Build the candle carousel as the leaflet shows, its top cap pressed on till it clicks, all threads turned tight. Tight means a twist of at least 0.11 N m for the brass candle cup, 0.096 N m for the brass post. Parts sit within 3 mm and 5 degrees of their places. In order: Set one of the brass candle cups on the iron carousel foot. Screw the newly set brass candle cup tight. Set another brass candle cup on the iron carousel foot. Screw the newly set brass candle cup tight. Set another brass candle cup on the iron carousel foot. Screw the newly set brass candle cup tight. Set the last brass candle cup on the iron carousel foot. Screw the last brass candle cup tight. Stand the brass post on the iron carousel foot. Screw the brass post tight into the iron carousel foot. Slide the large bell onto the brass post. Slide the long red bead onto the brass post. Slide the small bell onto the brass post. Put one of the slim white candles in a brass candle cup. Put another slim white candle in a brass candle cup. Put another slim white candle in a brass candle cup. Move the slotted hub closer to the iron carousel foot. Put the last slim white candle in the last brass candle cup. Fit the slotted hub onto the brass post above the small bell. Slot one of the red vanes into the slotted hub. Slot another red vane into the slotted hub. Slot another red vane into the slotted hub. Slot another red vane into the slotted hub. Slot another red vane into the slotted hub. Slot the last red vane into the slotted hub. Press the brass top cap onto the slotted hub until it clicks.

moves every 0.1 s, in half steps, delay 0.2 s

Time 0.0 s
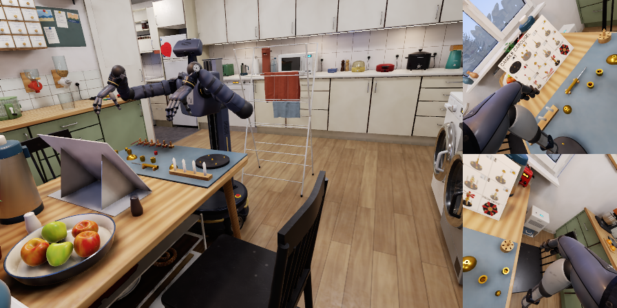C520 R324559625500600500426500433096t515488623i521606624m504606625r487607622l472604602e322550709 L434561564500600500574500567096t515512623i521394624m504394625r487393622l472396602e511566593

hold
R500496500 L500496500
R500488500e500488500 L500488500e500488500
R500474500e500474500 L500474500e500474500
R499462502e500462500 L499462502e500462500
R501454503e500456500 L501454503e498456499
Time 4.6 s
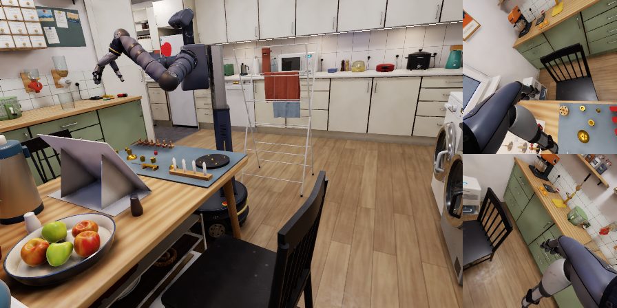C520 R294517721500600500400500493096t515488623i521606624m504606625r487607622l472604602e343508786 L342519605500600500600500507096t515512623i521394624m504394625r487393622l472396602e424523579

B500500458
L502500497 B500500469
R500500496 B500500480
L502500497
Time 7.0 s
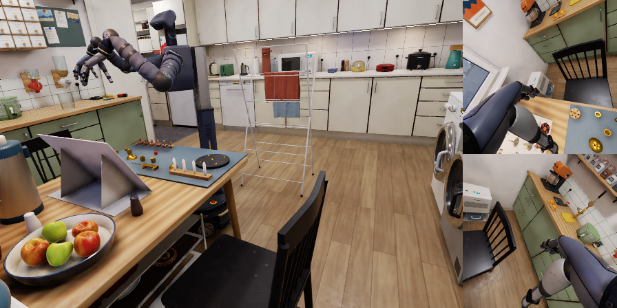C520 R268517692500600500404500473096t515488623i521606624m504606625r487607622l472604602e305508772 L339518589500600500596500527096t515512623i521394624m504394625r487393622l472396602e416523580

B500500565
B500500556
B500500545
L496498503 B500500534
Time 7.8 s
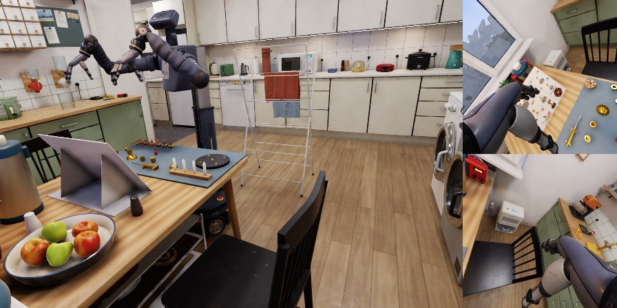C520 R282516650500600500415500447096t515488623i521606624m504606625r487607622l472604602e294508734 L380519571500600500585500553096t515512623i521394624m504394625r487393622l472396602e460523586

hold
hold
hold
hold
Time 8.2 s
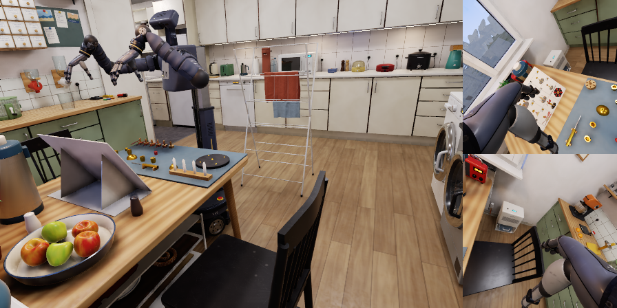C520 R282517651500600500415500447096t515488623i521606624m504606625r487607622l472604602e294508734 L379519571500600500585500553096t515512623i521394624m504394625r487393622l472396602e460523586

Lr500503501
Li501500500m501500500r500525500l501510505
Li502500500m502500500r501555484l504540505
Li502500500r502558458l507562483
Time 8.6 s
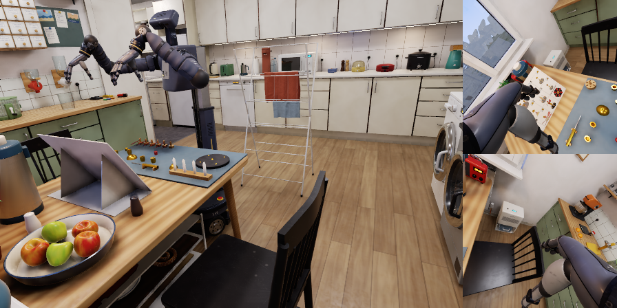C520 R282517651500600500415500447096t515488623i521606624m504606625r487607622l472604602e294508734 L379519571500600500585500553096t515512623i521394624m504394625r487396622l472396602e460523586

Lr502537446l506551456
Lr501512463l503523457
Lr501501485l500502477
Ll500500494
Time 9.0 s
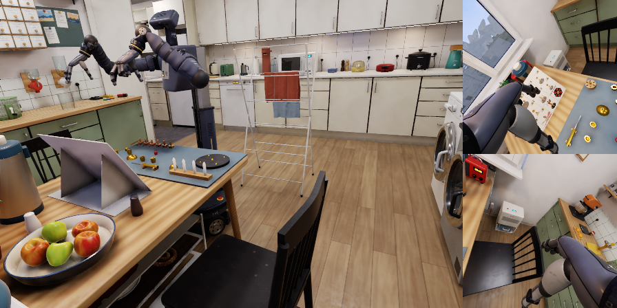C520 R282517651500600500415500447096t515488623i521606624m504606625r487607622l472604602e294508734 L379519571500600500585500553096t515512623i523394624m506394625r489460574l479462575e460523586

L502504501500498500500t500495501i500508501m500505500r500500499l500499496
L505518503500492500500t500488501i500515501m500512500r500500499e521498507
L509540505500486500500t500488501i501514500m500512500e535506515
L514566508500480500500t500487500i501511500m500512500
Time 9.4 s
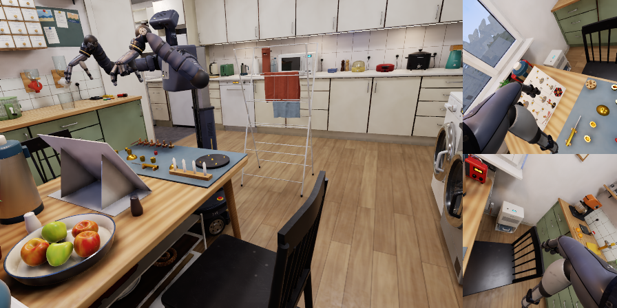C520 R281517651500600500415500447096t515488623i521606624m504606625r487607622l472604602e294508734 L379520572500600500583500555090t515506624i523403626m506399625r490460566l478461561e461523587

L516588509500474500500t500488500i500512500m500512500
L516598509500472500500t500487500i500513500m500512500
L514600508500474500500t500488500i500512500m500512500
L516600509498474499500t500489500i500505500m500512500
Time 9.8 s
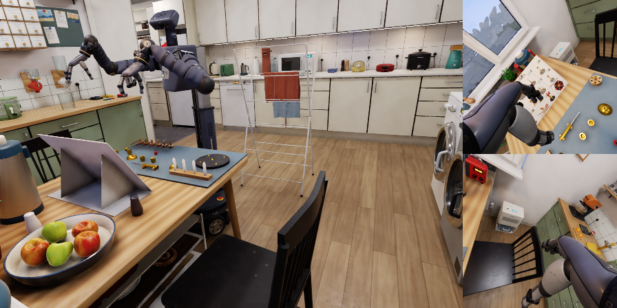C520 R282516651500600500415500447096t515488623i521606624m504606625r487607622l472604602e294508734 L382535573499600500574500567062t515492624i524418625m506414625r490460566l478461560e465531591

L516598509498474499500t500492500i500504500m500505500
L515596510500474500500t500498500m500505500
L513592510501474498500t500502500i500501500m500501500
L512580507499478497500t500496499i500503499m500504499r500500499l501500499
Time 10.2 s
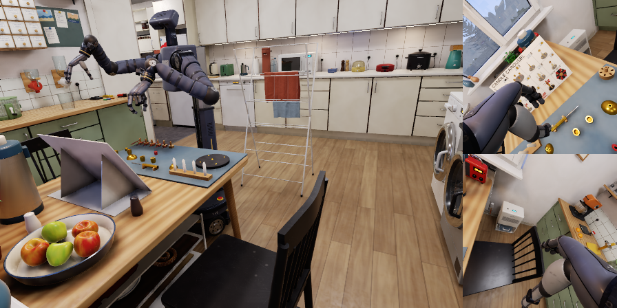C520 R282516651500600500415500447096t515488623i521606624m504606625r487607622l472604602e294508734 L385556575499600500560501580039t515480624i524426625m506425625r490460566l478461560e469547601

L509568505498482499500t499500500i500501500m501500500r500499500
L507554504500490500500t500495500i500502500m500502500r500500499
L505540503t500501500i500499500m500499500r500500501
L502520501t500499500i500499500
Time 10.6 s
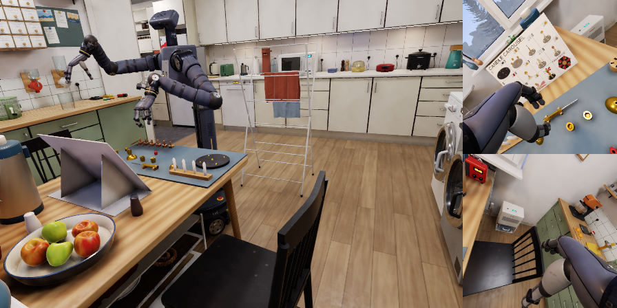C520 R282517651500600500415500447096t515488623i521606624m504606625r487607622l472604602e294508734 L388572576500600500547500588036t515479624i524429625m506428625r490460566l479461559e473555610

Lt500501500
L500500500
hold
L500504500
L500516500500504500500
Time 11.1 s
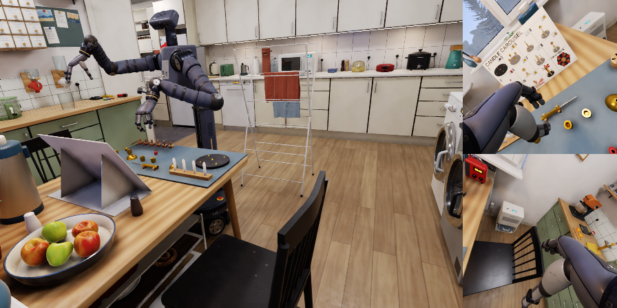C520 R282517651500600500415500447096t515488623i521606624m504606625r487607622l472604602e294508734 L388576576500600500547500588036t515479624i524428625m506427625r490460566l479461559e474557613

L501534503500506500500
L503562502500510500500
L503584502500512500500
L503590502500512500500
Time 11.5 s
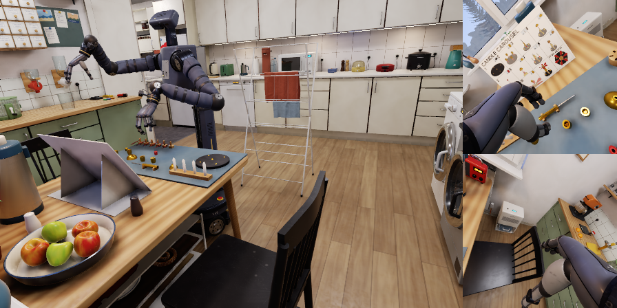C520 R282517651500600500415500447096t515488623i521606624m504606625r487607622l472604602e294508734 L388581576500600500550500587036t515479624i524428625m506427625r490460566l479461559e475557615

L503584504499510502500e516508529
L501572503499508502500
L502560501
L500548500500502500500
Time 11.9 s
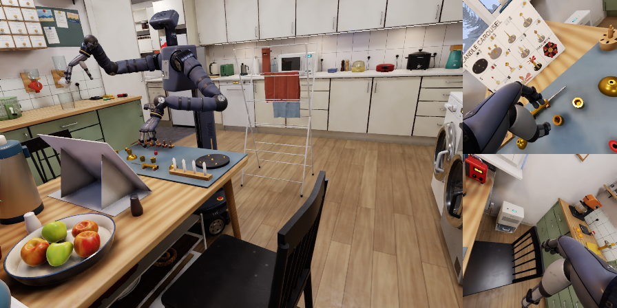C520 R282517651500600500415500447096t515488623i521606624m504606625r487607622l472604602e294508734 L389600577500600500557500582036t515479624i524428625m506427625r490460566l479461559e479560622

L502538501
L500520500
hold
hold
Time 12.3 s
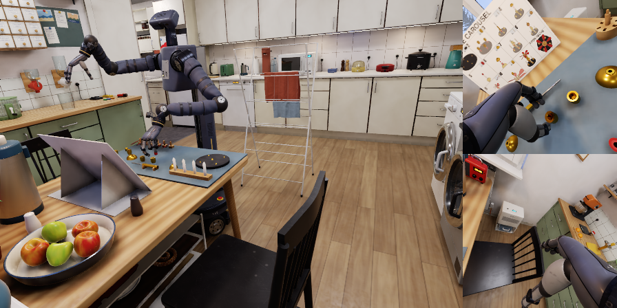C520 R282517651500600500415500447096t515488623i521606624m504606625r487607622l472604602e294508734 L389609577500600500558500582036t515479624i524428625m506427625r490460566l479461559e479562625

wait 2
L501514503
L501528503
L501536503
L500532500t500496500i500503500m500503500
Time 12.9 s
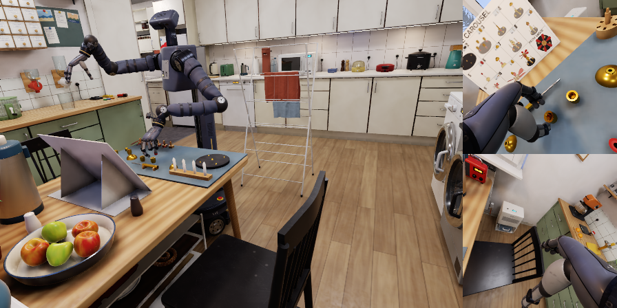C520 R282517651500600500415500447096t515488623i521606624m504606625r487607622l472604602e294508734 L389610577500600500558500582036t515479624i524428625m506427625r490460566l479461559e479563626

L499522502t500495500i500504500m500504500
L500512500i500504500m500504500
L500504500t500496500i500504500m500504500
Lt500497500i500504500m500504500
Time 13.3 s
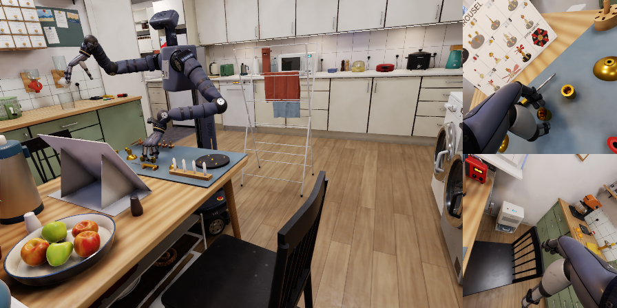C520 R282517651500600500415500447096t515488623i521606624m504606625r487607622l472604602e294508734 L389617577500600500558500582031t515476624i524430625m506430625r490460566l479461559e478565628

Lt500496500i500504500m500504500
Lt500496500i500504500m500504500
Lt500501500i500504500m500504500
Li500499500m500504500
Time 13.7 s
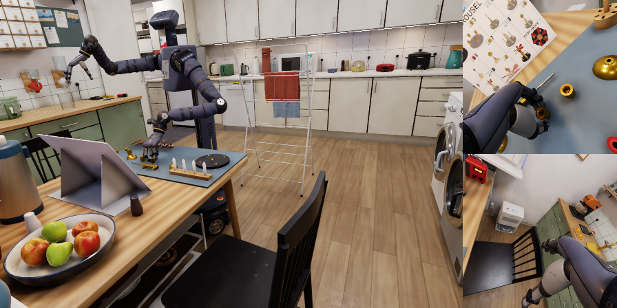C520 R282517651500600500415500447096t515488623i521606624m504606625r487607622l472604602e294508734 L389618577500600500558500582023t515472624i524435625m506435625r490460566l479461559e478565628

Lt500496499i499502500m500501500
Lt501488498i499503499m500501499r500500498l500500499
Lt501487497i499505499m500502499r500500497l500500497
Lt501491498r500500497
